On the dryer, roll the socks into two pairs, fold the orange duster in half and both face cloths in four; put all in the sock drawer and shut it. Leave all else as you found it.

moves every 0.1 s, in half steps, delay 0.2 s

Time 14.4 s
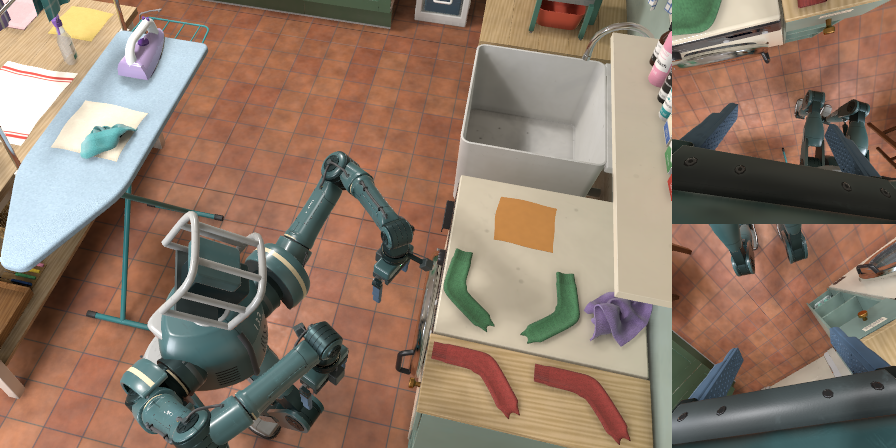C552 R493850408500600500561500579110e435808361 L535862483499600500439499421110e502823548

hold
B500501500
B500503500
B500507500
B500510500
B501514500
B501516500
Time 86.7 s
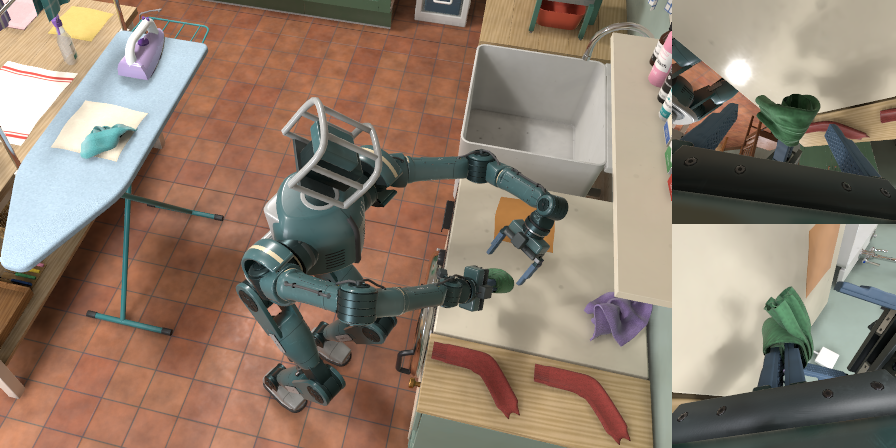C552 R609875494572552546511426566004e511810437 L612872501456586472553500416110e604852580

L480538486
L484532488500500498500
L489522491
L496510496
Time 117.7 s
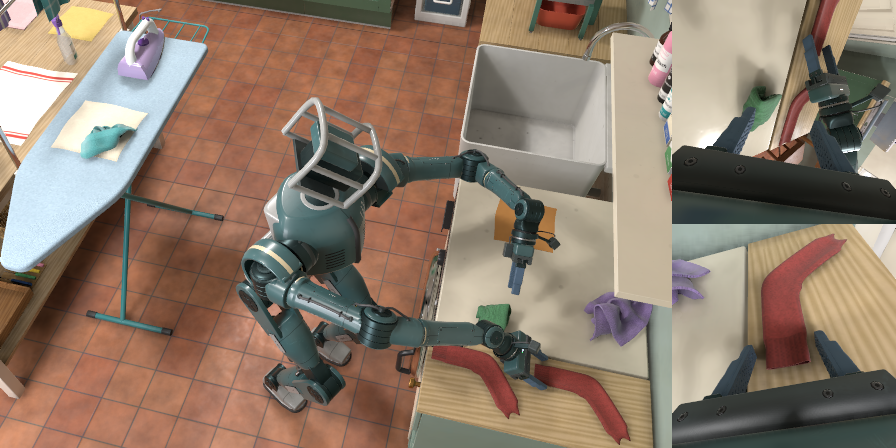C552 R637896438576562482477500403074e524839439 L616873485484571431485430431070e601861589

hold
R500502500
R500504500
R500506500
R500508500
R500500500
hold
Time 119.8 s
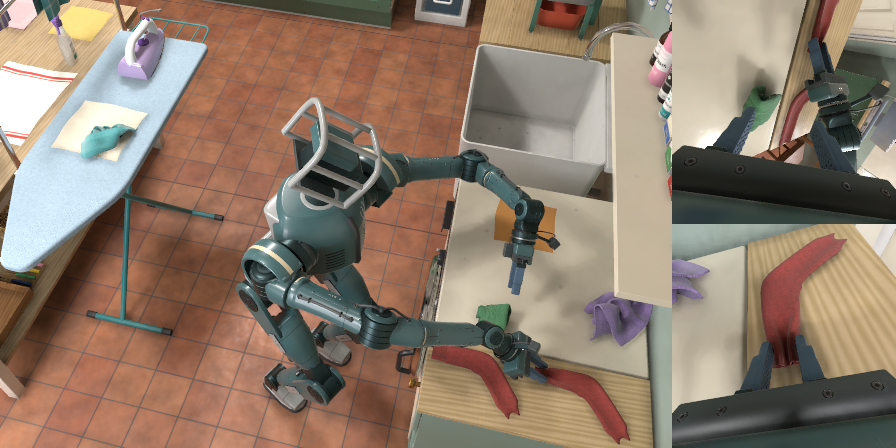C552 R637896438576562482477500403025e523839439 L616873485484571431485429431070e601861589

R500500500500500500490
R500500500500500500492
hold
hold
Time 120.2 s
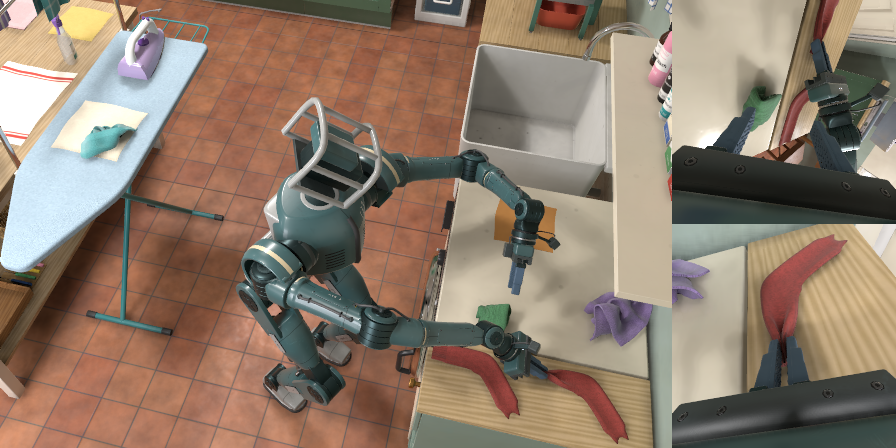C552 R637896438576562482477500403006e523839439 L616873485484571431485430431070e601861589

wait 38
R504490498
R506478497
R509464495
R511454491
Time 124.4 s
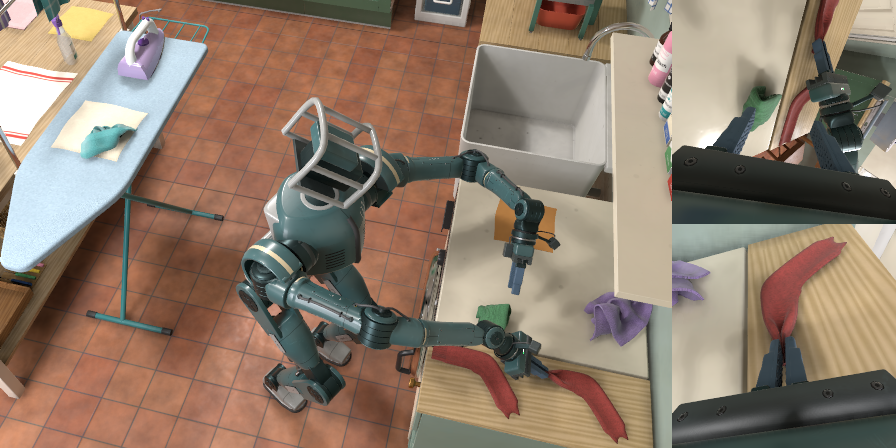C552 R637894438576562482477500403006e524839439 L616873485484571431485430431070e601861589

R511444489
R509438489
R505436487
R500432486
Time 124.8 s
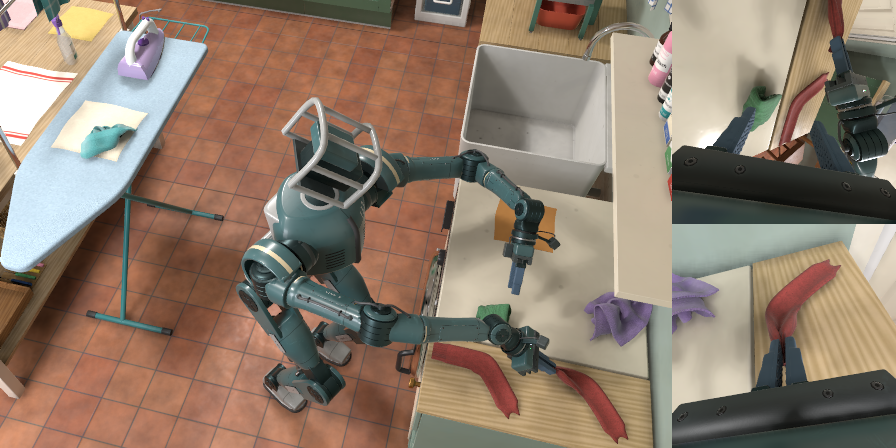C552 R639883436576562482477500403006e523836440 L616873485484571431485429431070e601861589

R494430487500500498500
R490426485
R488424483
R486424484
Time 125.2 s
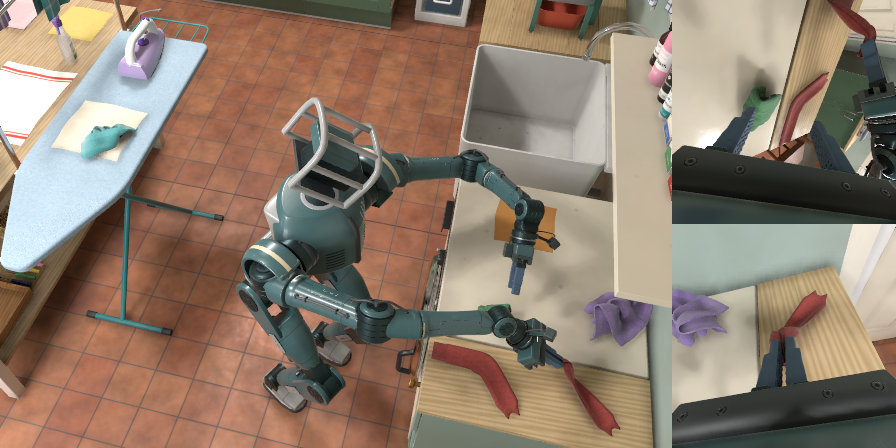C552 R638868433577561482477500403006e521830438 L616873485484571431485429431070e601861589

R482428480
R480434482
R478442484
R476448487
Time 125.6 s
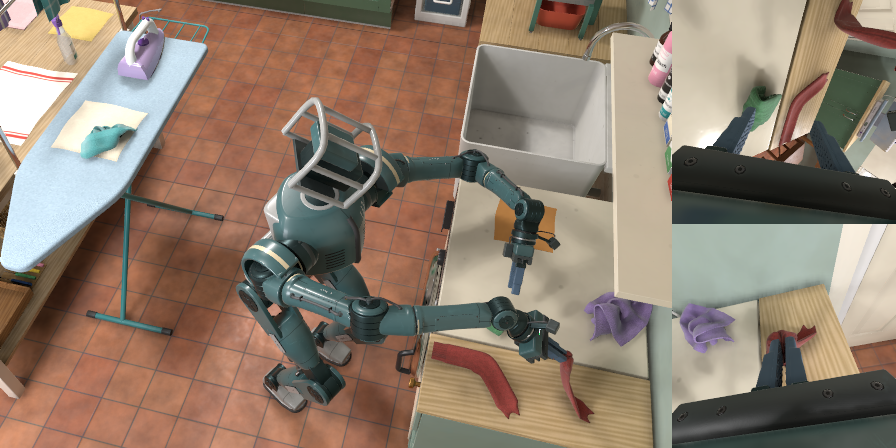C552 R635852430577561482478500403006e517823436 L616873485484571431485429431070e601861589

R468454488
R461456491
R455462491
R453470493
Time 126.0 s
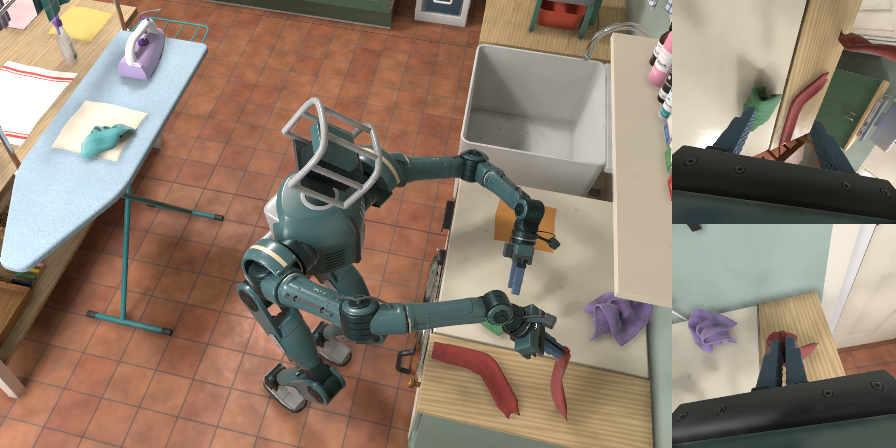C552 R628842427577561482478500403006e511817432 L616873485484571431485429431070e601861589

R455484497
R460492501e462476482
R464498502
R466500502
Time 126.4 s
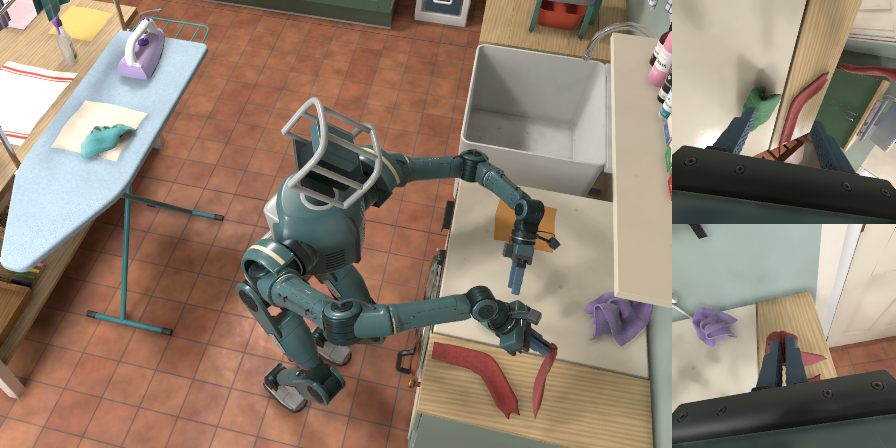C552 R618837426577561482478500403006e502811426 L616873485484571431485429431070e601861589

R468504502
R468504504
R472506503
R476508503
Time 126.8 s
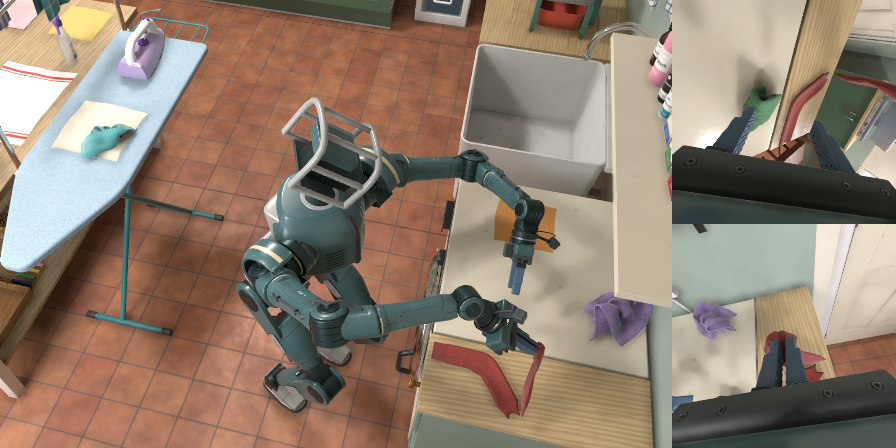C552 R611838427577561482478500403006e495809423 L616873485484571431485429431070e601861589

R482508504
R488504503
R494502503
R498502500
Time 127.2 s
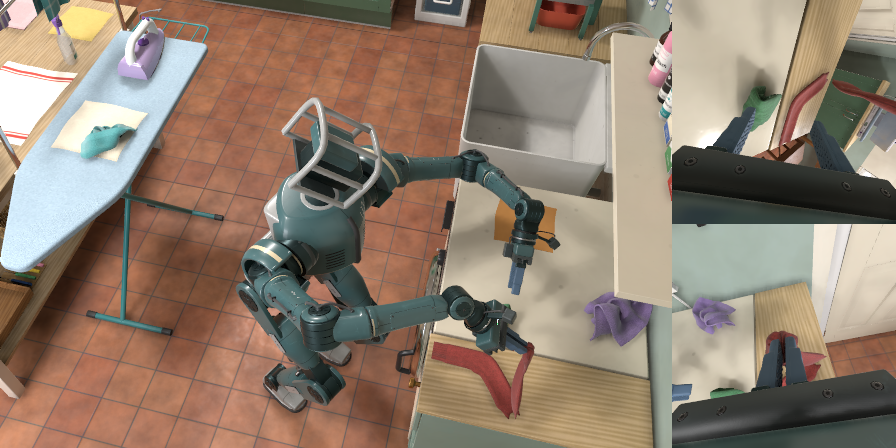C552 R607839428577561482478500403006e491808421 L616873485484571431485429431070e601861589

hold
hold
hold
hold
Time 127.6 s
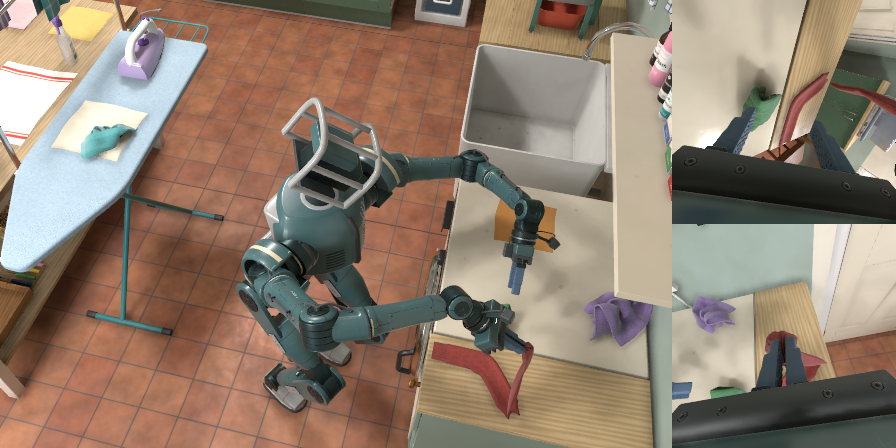C552 R607839428577561482478500403006e491808421 L616873485484571431485429431070e601861589

hold
hold
hold
hold
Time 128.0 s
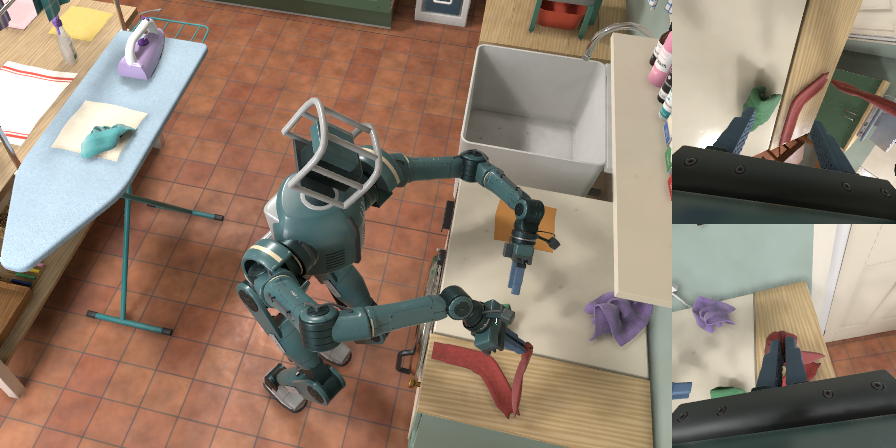C552 R607839428577561482478500403006e491808421 L616873485484571431485430431070e601861589

hold
hold
hold
hold
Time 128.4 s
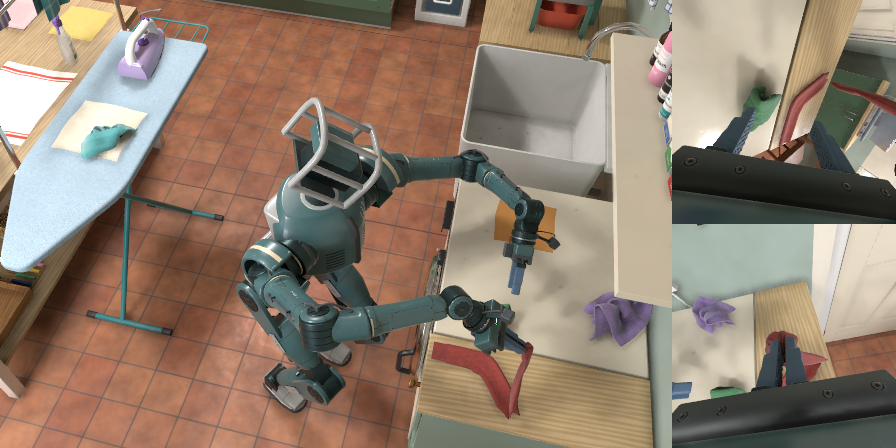C552 R607839428577561482478500403006e491808421 L616873485484571431485430431070e601861589

hold
hold
hold
hold
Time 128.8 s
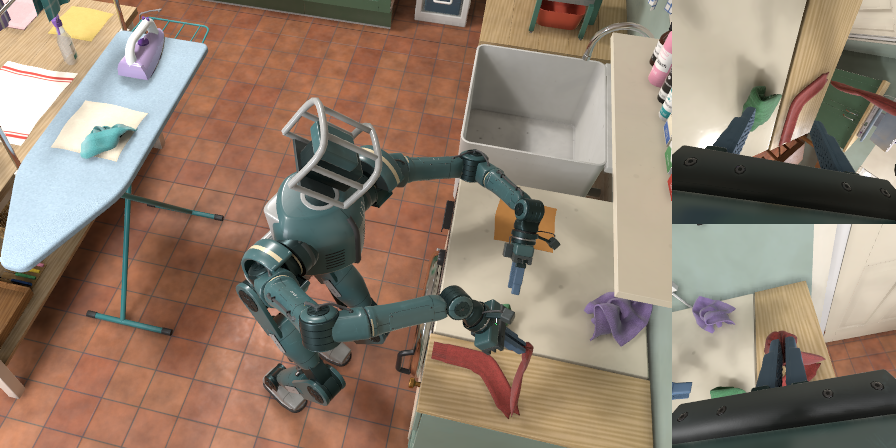C552 R607839428577561482478500403006e491808421 L616873485484571431485430431070e601861589

hold
hold
hold
hold
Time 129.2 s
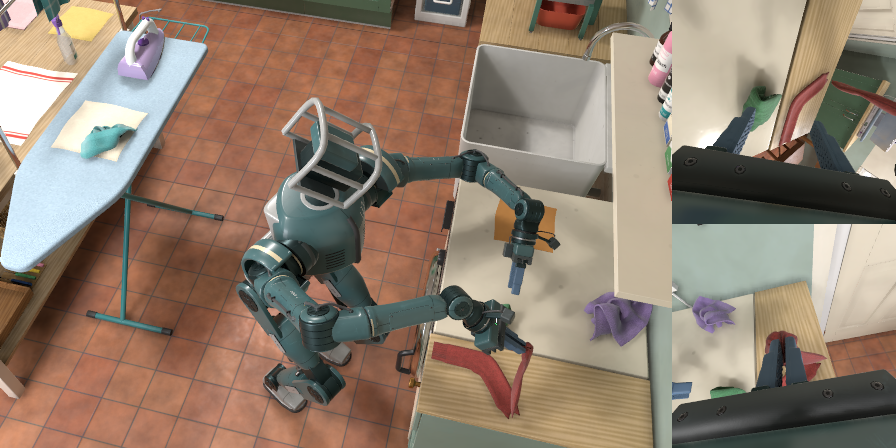C552 R607839428577561482478500403006e491808421 L616873485484571431485430431070e601861589

hold
R500506500
R500512500
R498522502
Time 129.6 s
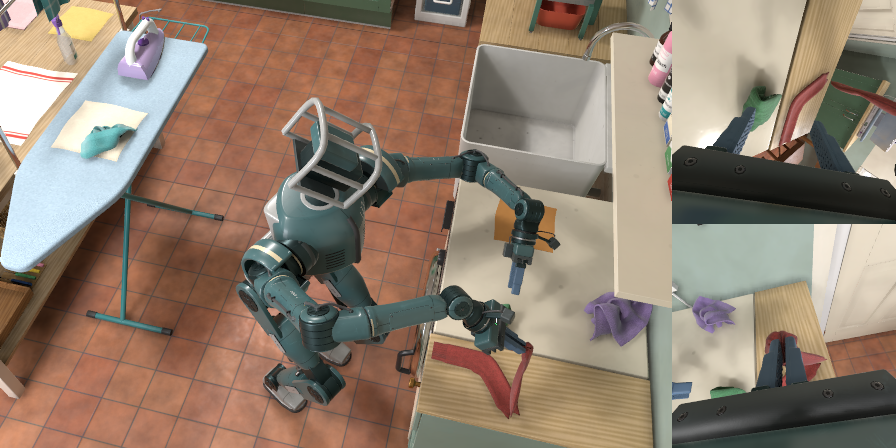C552 R607840428577561482478500403006e491808421 L616873485484571431485429431070e601861589

R496528504
R495532507502502502500
R493536511
R490540515
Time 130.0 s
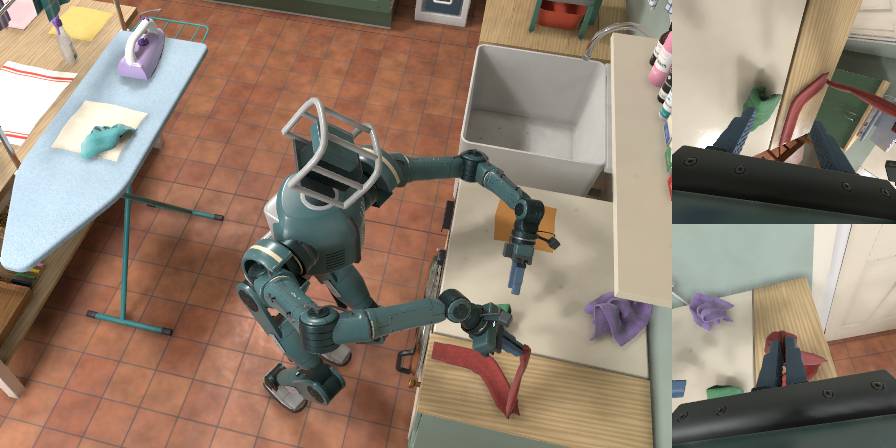C552 R606845428577562482477500403006e491809420 L616873485484571431485430431070e601861589

R484544518500498502500e496500496
R478544521
R473544527500500504500
R467546530
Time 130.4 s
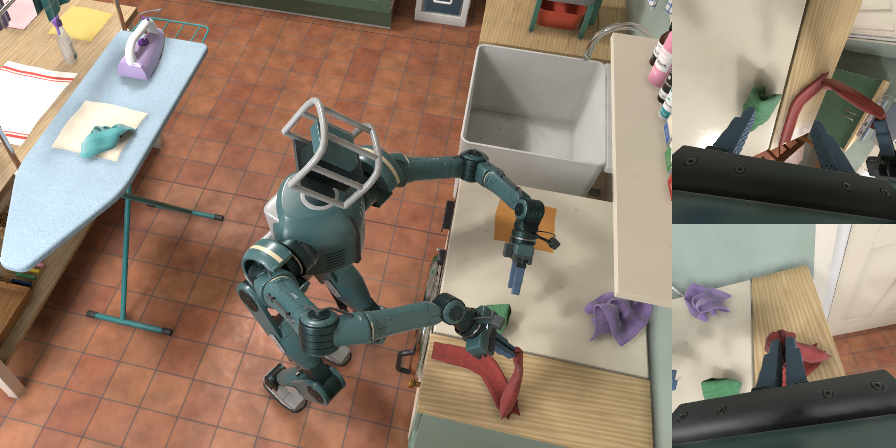C552 R603854432576563482477500403006e490810419 L616873485484571431485429431070e601861589

R463546531502500504500
R461548531
R462548533e493502495
R463546531500500504500
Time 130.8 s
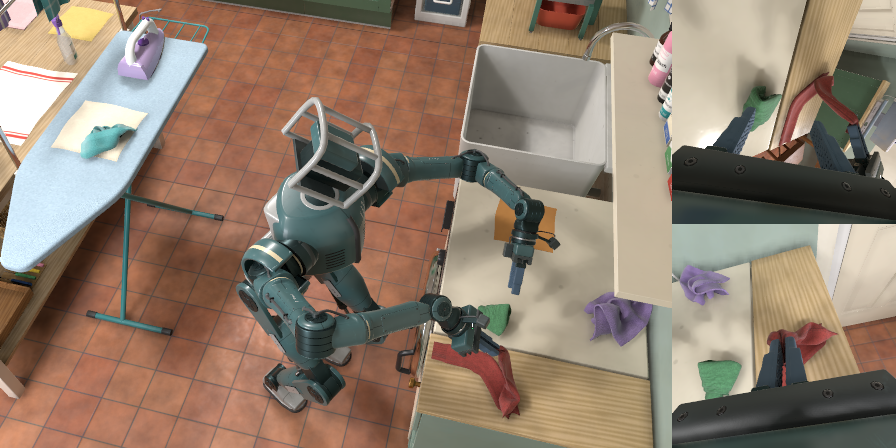C552 R596864438574564483477500403006e488811418 L616873485484571431485429431070e601861589

R465540526
R467542524500500504500
R469540524502500504500
R468538522502500504500
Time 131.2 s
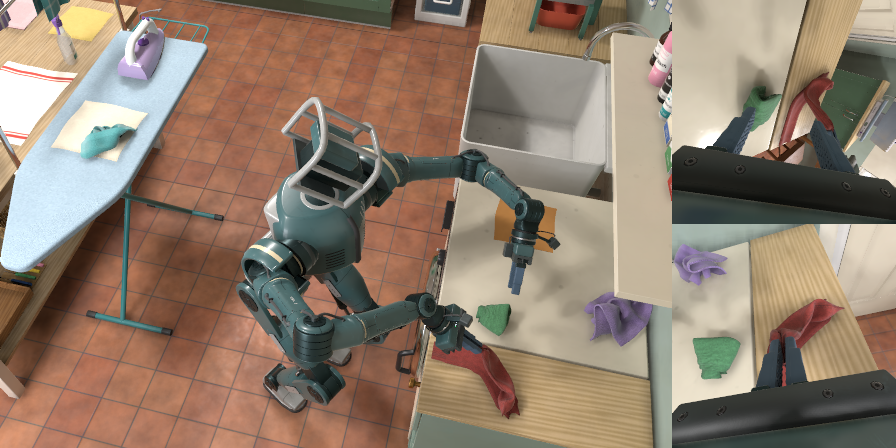C552 R588874444573566483477500403006e487812416 L616873485484571431485430431070e601861589

R468538522500500504500e502510496
R470538520500500504500e502508498
R470538522500500504500e504512496
R468536520500500504500e503516494
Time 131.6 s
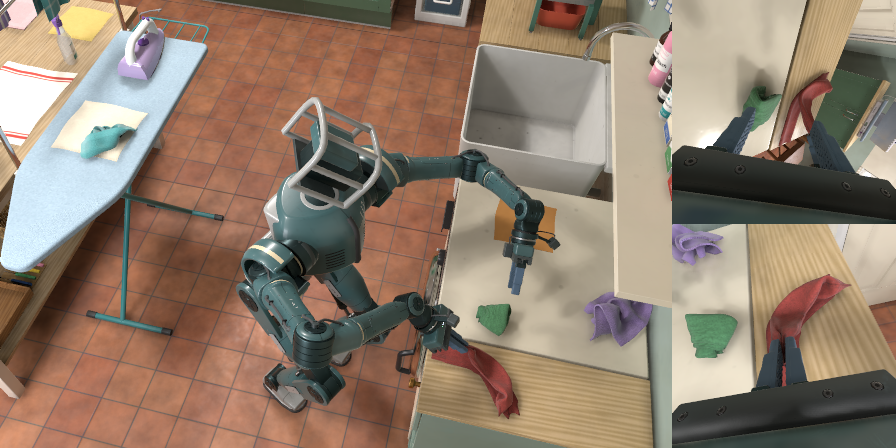C552 R582882449571568483477500403006e488815415 L616873485484571431484430431070e601861589

R468534518502500504500e501514494
R472532515502500504500
R476530515
R479524513500500502500
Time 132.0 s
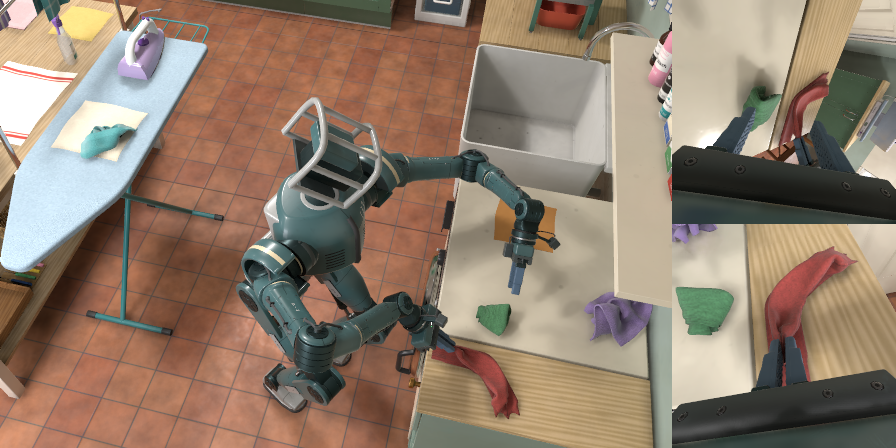C552 R575889452570570484477501403006e488818414 L616873485484571431484429431070e601861589

R485514508500500502500
R492506503
hold
R500502500
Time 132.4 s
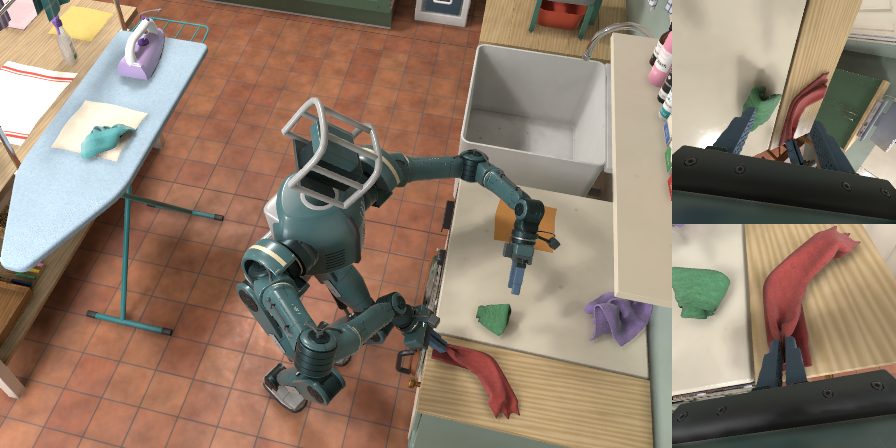C552 R572893454569571484477500403006e488821413 L616873485484571431485429431070e601861589

hold
hold
R500498500500500500540 L500500500500500500506
R500498500500500500540
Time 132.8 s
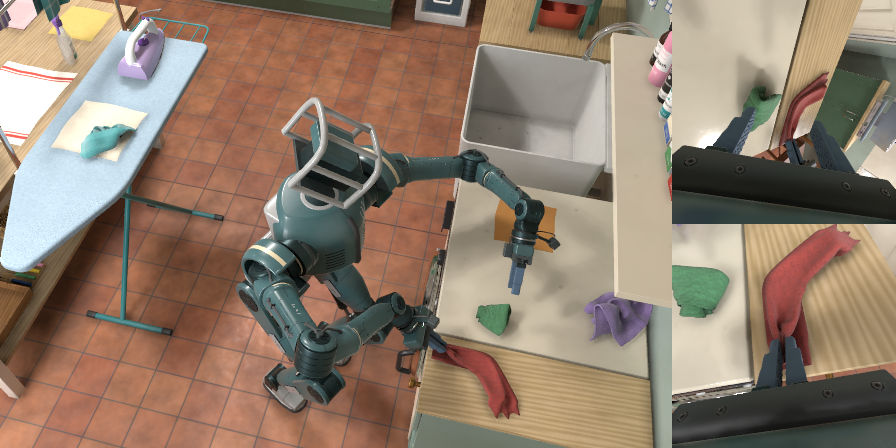C552 R572893454569571484477500403006e488821413 L616873485484571431485430431070e601861589

R500500500500500500540
R500500500500500500540
R500500500500500500533
hold
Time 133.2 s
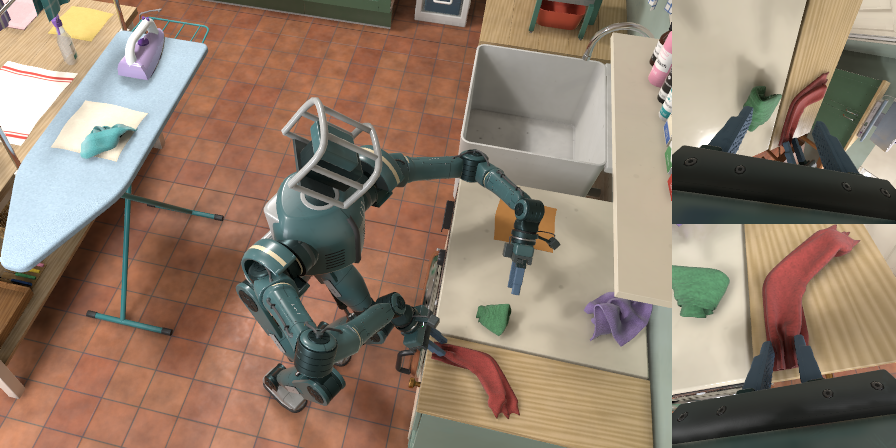C552 R572893454569571484477500403036e488821413 L616873485484571431485430431076e601861589

hold
hold
hold
hold
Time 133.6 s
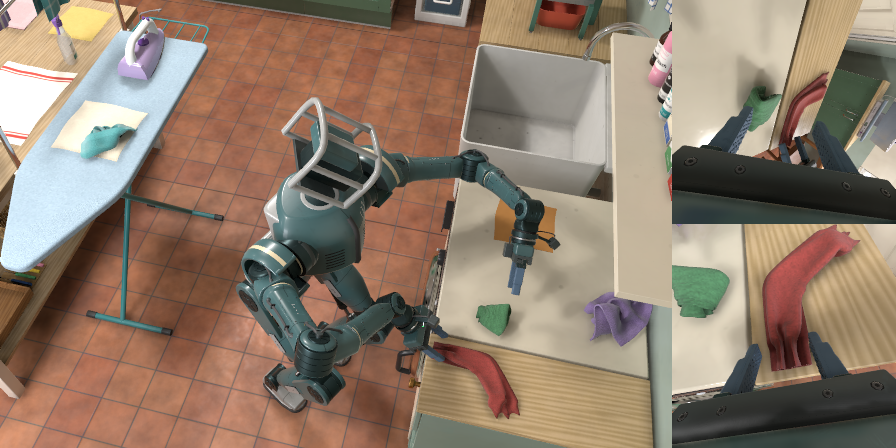C552 R572893454569571484477500403060e488821413 L616873485484571431485430431076e601861589

hold
R498500500
R498498502
R496496502
R494492501
R485472496e478476501
R477450493e460460503
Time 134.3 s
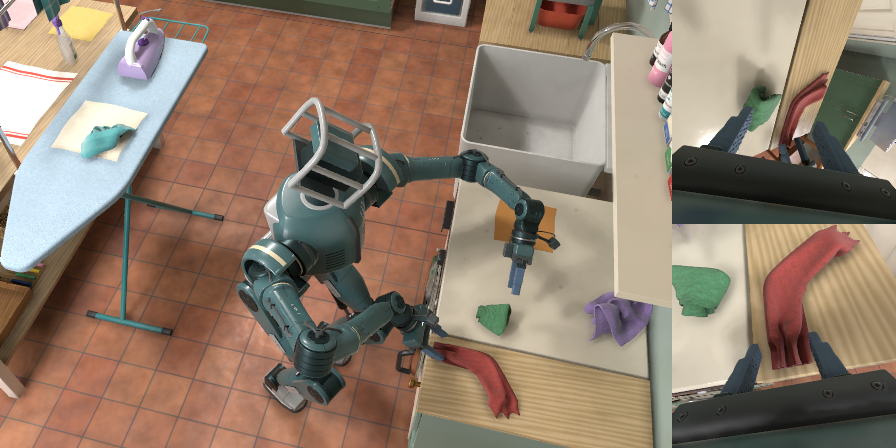C552 R571892454569571484477500403060e488820413 L616873485484571431485429431076e601861589

R473436491e448456502
R474434487498498500500
R482446482490488501500
R492462481482478500500
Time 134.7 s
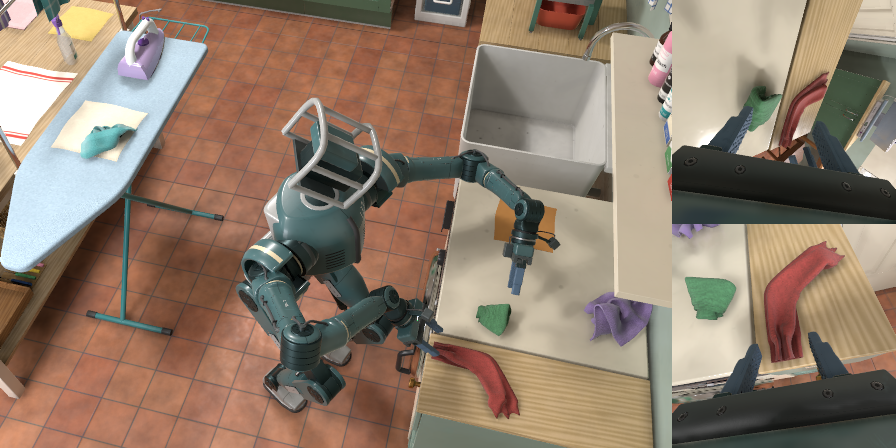C552 R565880452569571484477500403060e477812413 L616873485484571431485429431076e601861589

R495474478478472501500
R493476475478470501500
R493476473478470499500e456490499
R493478471476470499500e457502493
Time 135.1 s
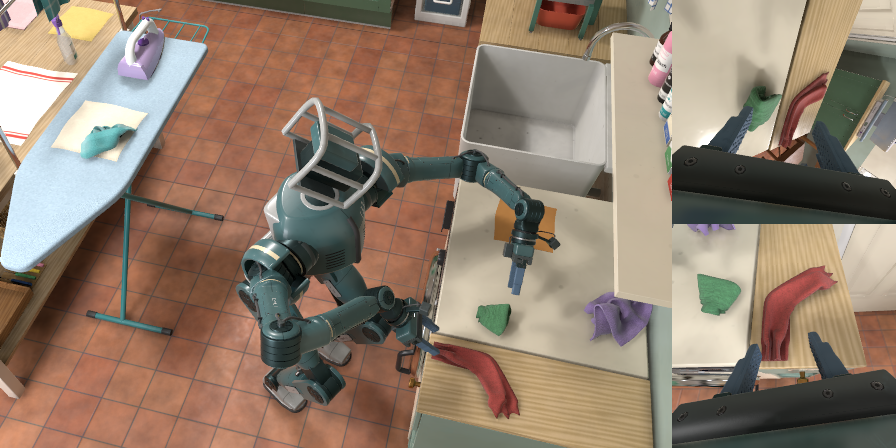C552 R564873448571569487496485401060e468809412 L616873485484571431485429431076e601861589

R494480470476470499500e456518487
R494482468476472499500e458530483
R492484469476472499500e458530485
R492486469476470499500e461520491
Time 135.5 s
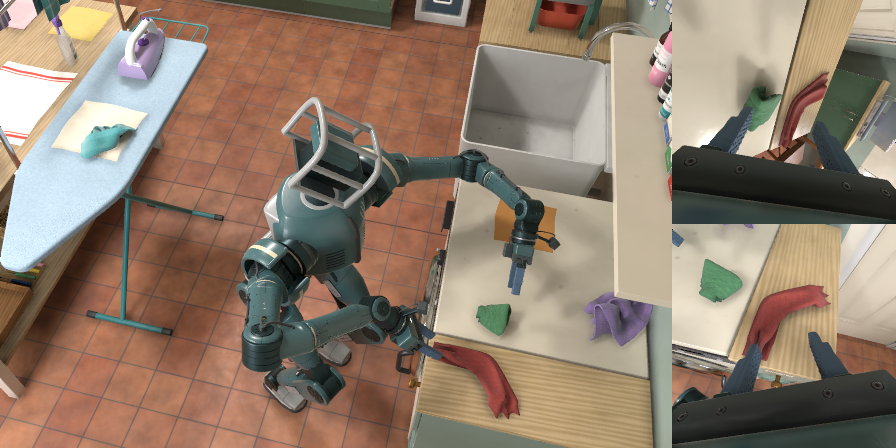C552 R562868441574566491517468407060e458812410 L616873485484571431485430431076e601861589

R492486469476470499500e463516494
R492484469476470501500e467524492
R493486471476470501500e469528492 L493498495504498496500
R493488473476470499500e473518497 L484494488507496489500
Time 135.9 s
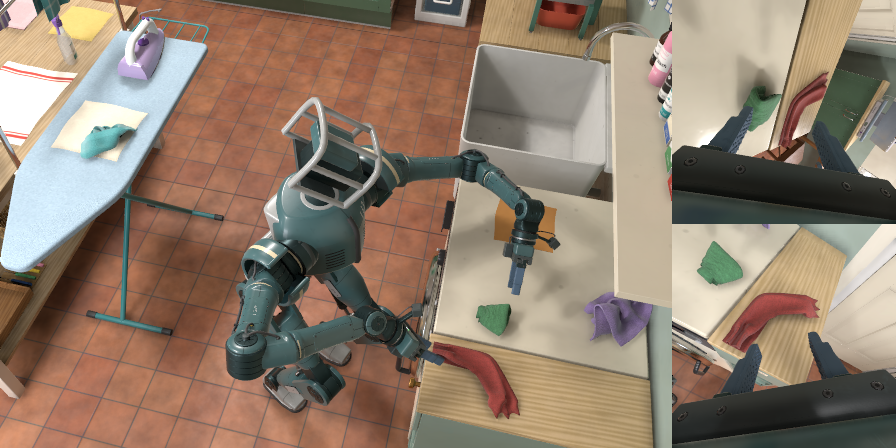C552 R561865435576565496536453419060e450817408 L616873485484571431485429431076e601861589

R495488474476470499500 L472492481510496483500
R495488476476472499500 L465492476513494476500
R495488478474472499500 L458494471517492474500
R493486479474472499500 L454492467519492472500
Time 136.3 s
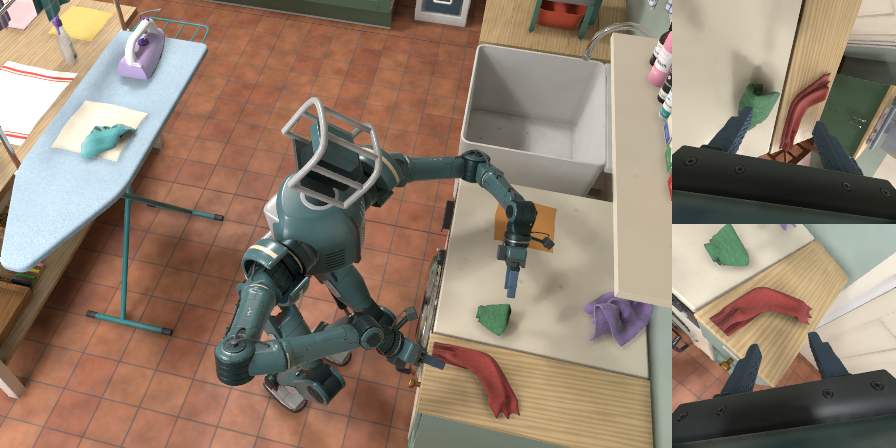C552 R559862429577564501551440438060e445820407 L611872481495577436479437425076e602858585

R496486480473472497500 L452494467519492470500
R496488482473472497500 L452498467519492470500
R496488482473472497500 L452500465519490470500
R496488482473472497500 L450500466519490470500
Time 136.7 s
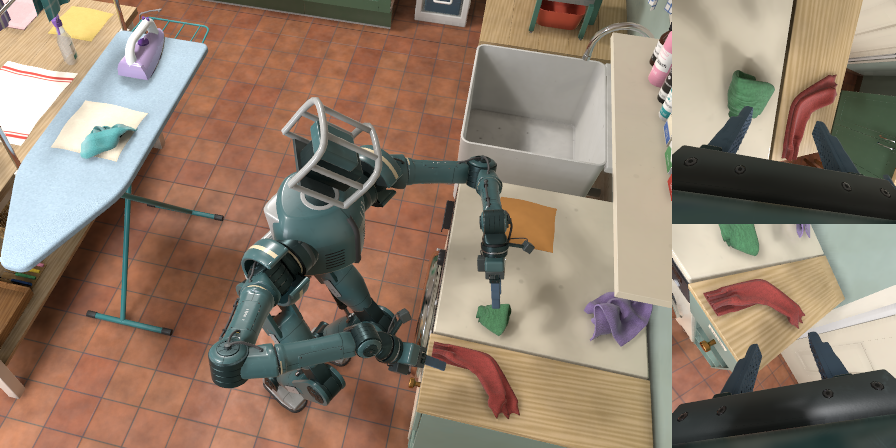C552 R558860425577564505560430463060e442822407 L601871474517584448471453416076e604853572

R496488482473474497500 L443504464517492472500
R496490484473474497500 L439508461519492472500
R496488482473474497500 L433516458519492470500e471464389
R496490482473474497500 L428522456519492470500e461456390
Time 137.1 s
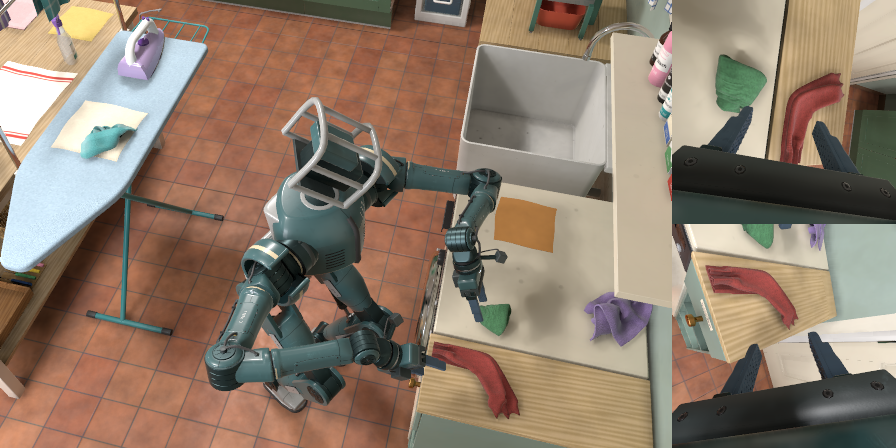C552 R557857422577563508564423490060e440825407 L589872466538584461469472409076e603847552

R496488484473472497500 L433528458519492472500e449446393
R496490486473472497500 L441532463517492472500e442444404
R496492486473474497500 L460534472515494474500e445454424
R497492488471472495500 L478536480514494478500e451466441
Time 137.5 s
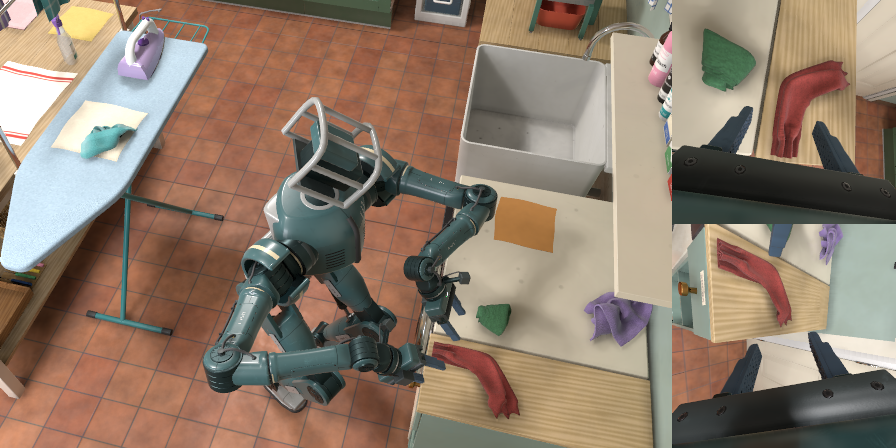C552 R557855418577563512561423517060e439826406 L575877458559577474470491405076e593836530

R499492488473472497500 L490538485509496489500e468476466
R499492488473474497500 L495542489e482492480
R499492490475476497500 L499542492e493504491
R497494492477476497500 L500542496e497514492
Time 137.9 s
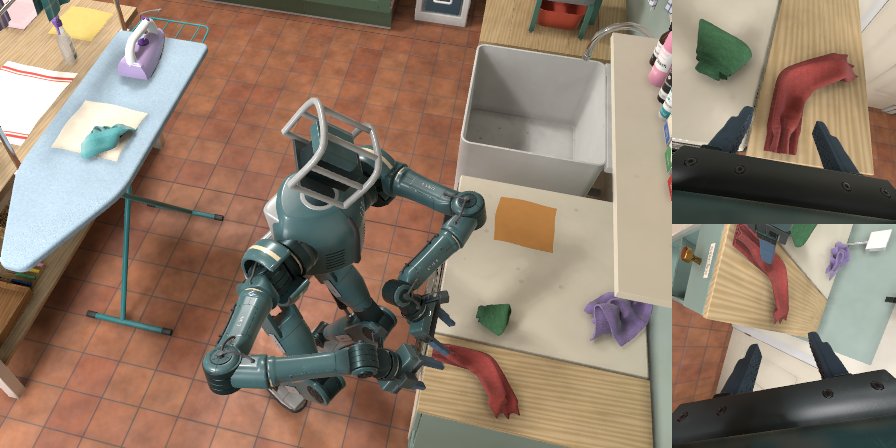C552 R556853416576564514553427544060e440828406 L572885454567572481473500404076e585831521

R497496494482482498500 L498534498
R500496496488488499500 L498524498
R500498498494494499500 L500512500
L500504500
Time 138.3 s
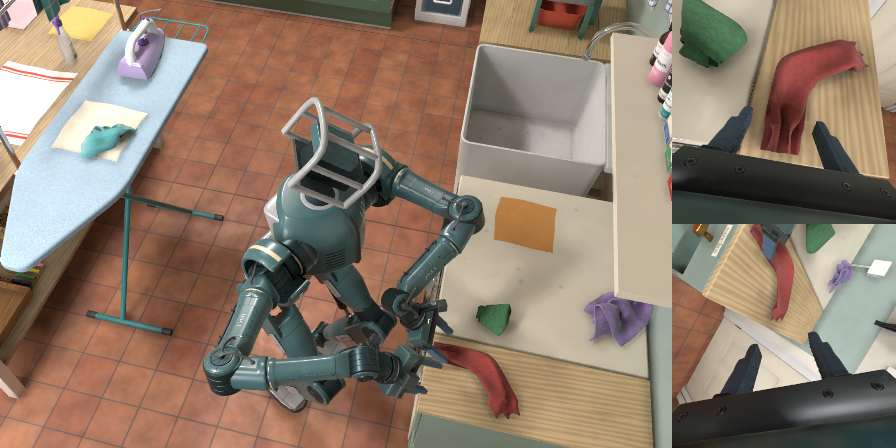C552 R556852414575564516545433560060e440828406 L572893454567572481473500404076e584834519

hold
hold
L500502500
L500506500
L500508500
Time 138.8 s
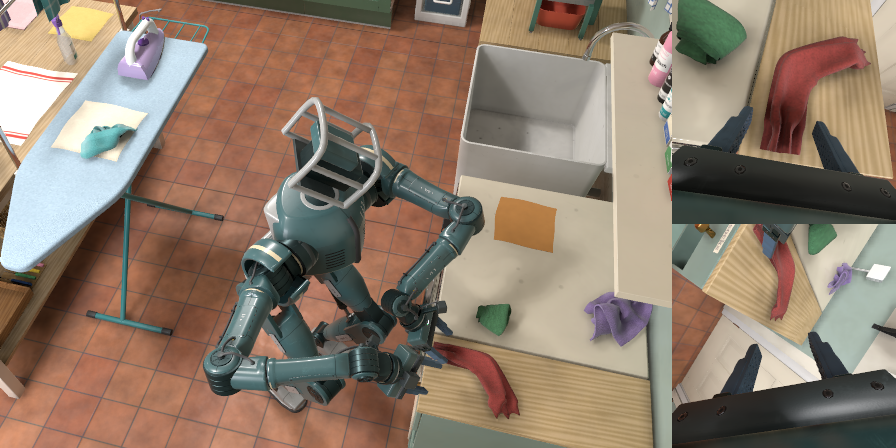C552 R556852414575564516544434561060e440828406 L572893454567572481472500404076e584834519

L500508500
L500508500
L500508500500500498500
hold
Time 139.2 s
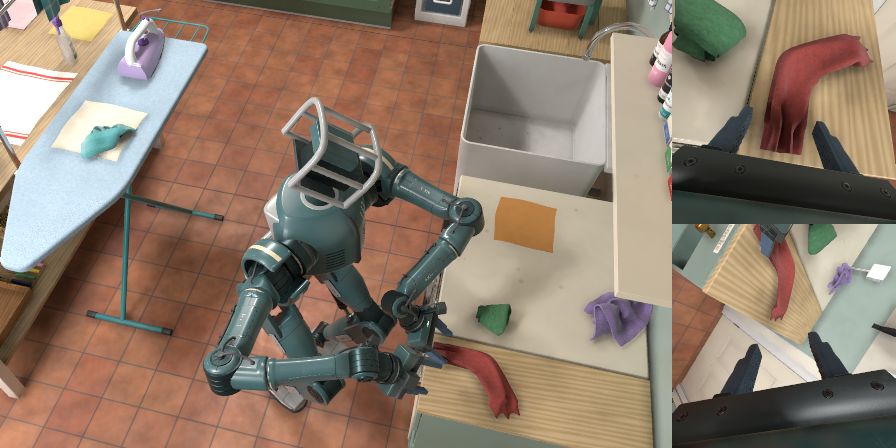C552 R556852414575564516544434561060e440828406 L572895454567572481473500404076e584836519

hold
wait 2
L500502500
L500504500
L500506500
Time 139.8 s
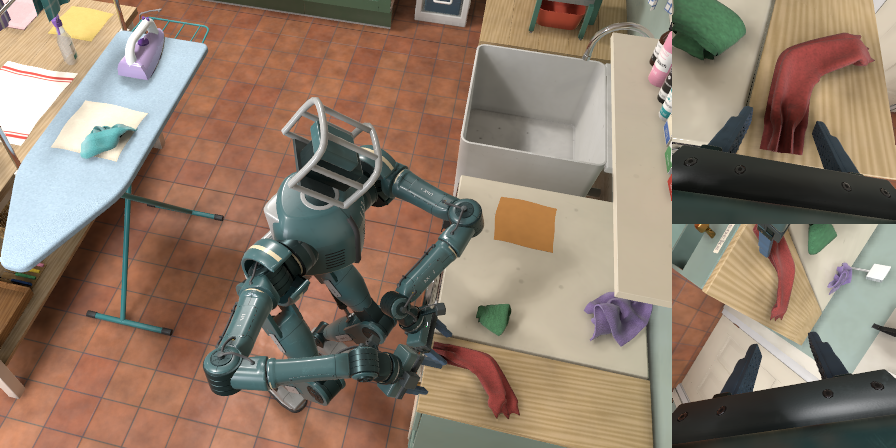C552 R556852414575564516544434561060e440828406 L572896454567572481473500404076e584836519

L500506500
L500506500
L500504500
L500504500
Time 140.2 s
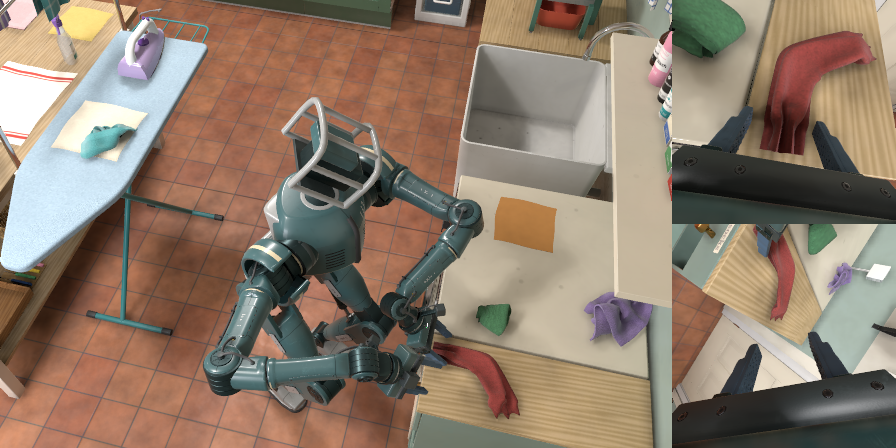C552 R556852414575564516544434561060e440828406 L572897454567572481473500404076e584837518

L500504500
L500504500
L500504500
L500506500
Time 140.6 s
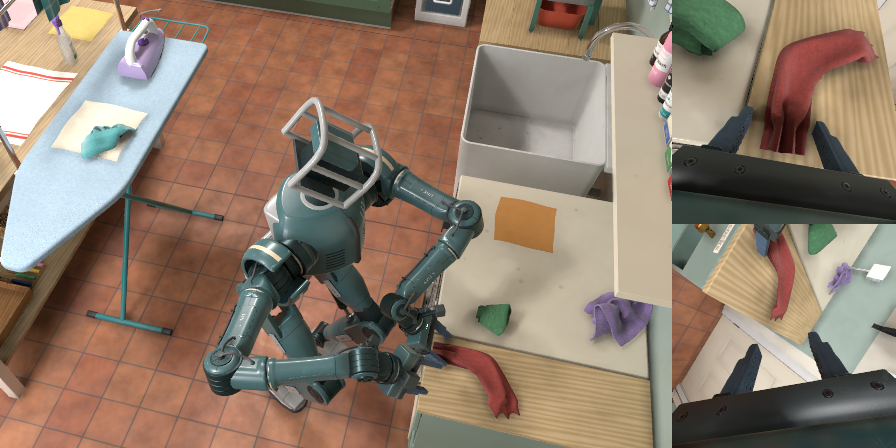C552 R556852414575564516544434561060e440828406 L572898454567572481473500404076e584837518

hold
L500500500
hold
hold
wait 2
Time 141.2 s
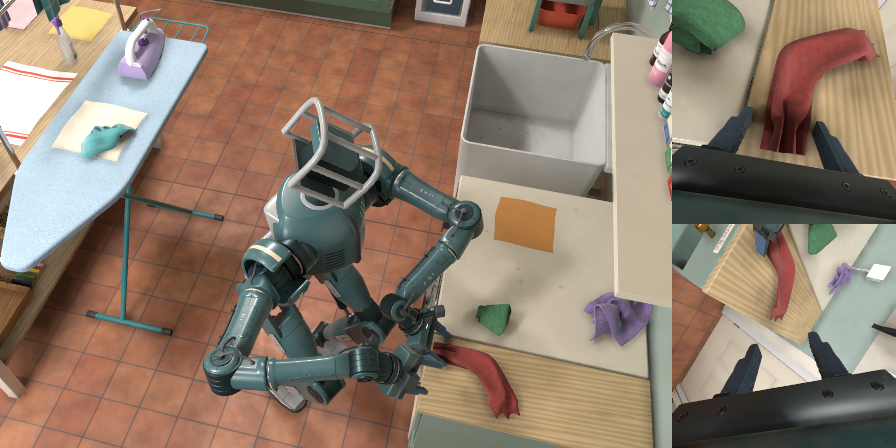C552 R556852414575564516544434561060e440828406 L572898454567572481472500404076e584837518

hold
L500500500500500500460
L500500500500500500460
L500500500500500500460
L500500500500500500460
L500500500500500500460
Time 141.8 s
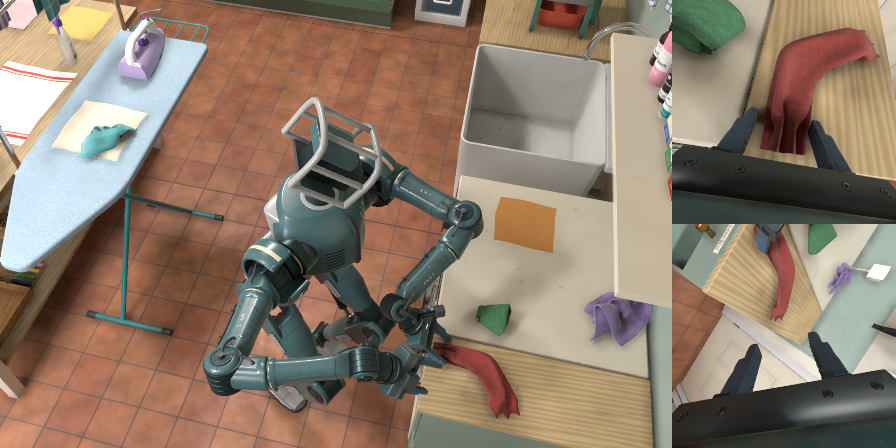C552 R556852414575564516544434561060e440828406 L572898454567572481472500404055e584837518

L500500500500500500490
L500500500500500500490
L500500500500500500490
L500500500500500500490
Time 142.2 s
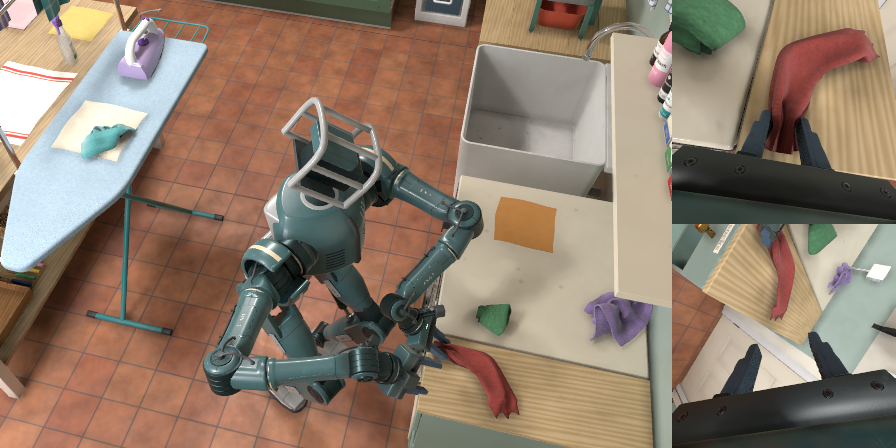C552 R556852414575564516544434561060e440828406 L572898454567572481472500404035e584837518

L500500500500500500490
L500500500500500500490
L500500500500500500490
L500500500500500500492
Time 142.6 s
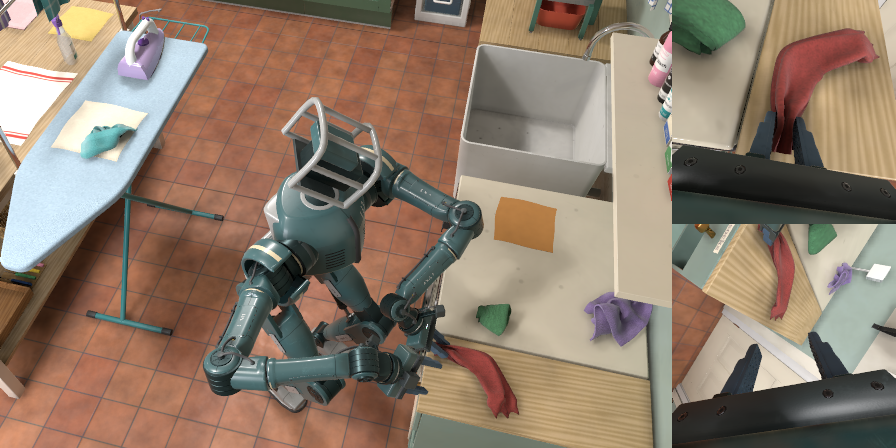C552 R556852414575564516544434561060e440828406 L572898454567572481472500404015e584837518

L500500500500500500494
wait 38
L502490498
L504478496
L505462493500500502500
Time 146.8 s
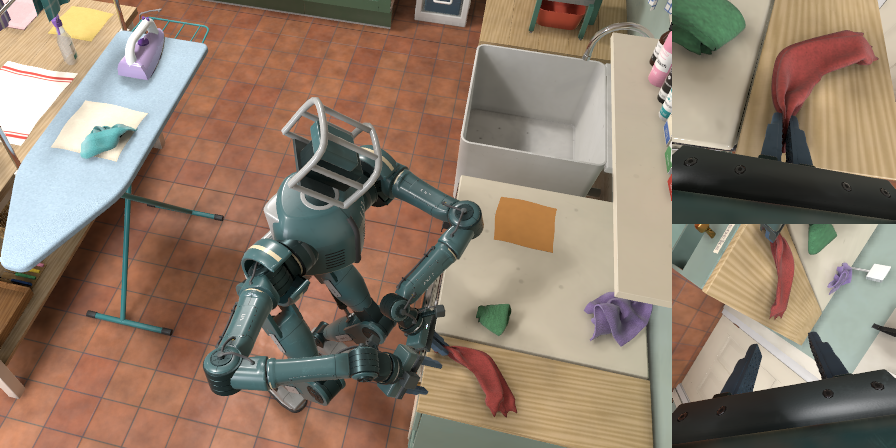C552 R556852414575564516544434561060e440828406 L572898454567571481472500404006e584837518

L507450493
L511440491
L513434490
L513432492e499462512
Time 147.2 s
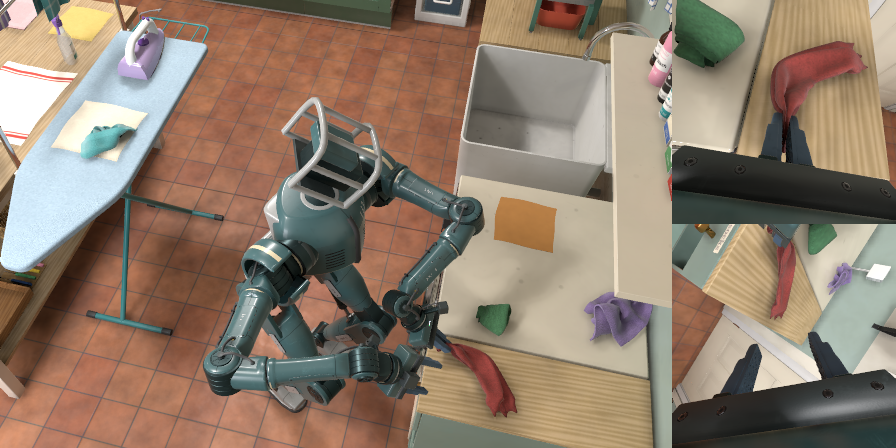C552 R556852414575564516544434561060e440828406 L573889452567572481473500404006e585832520

L515432492e498458514
L517430492498504500500
L519428492498508498500
L523424493498510496500
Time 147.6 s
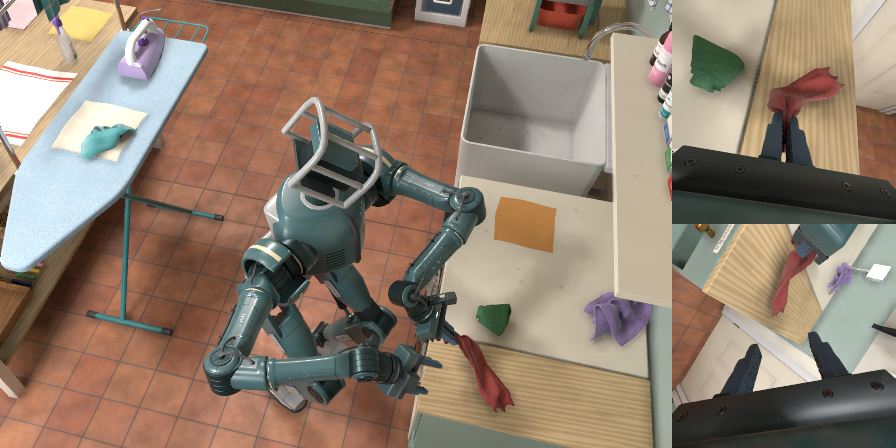C552 R556852414575564516544434561060e440828406 L576875450567572481472500404006e584825523

L525420491500512496500
L527418491498512496500
L527420491498512496500e501464526
L527424491497514494500
